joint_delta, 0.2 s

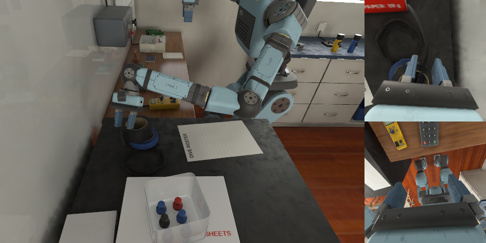R joints 106 14 -89 109 -74 90 -85, 431 35 345, 0 0 -100, 0 -100 0, 94. L joints 43 48 -36 81 24 -98 85, 675 591 111, 15 54 -83, 96 -27 0, 34. Torso joints 414. Camera 533 1217 604, -7 -79 -61, -100 5 5

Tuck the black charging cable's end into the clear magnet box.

L498499500493498507499500
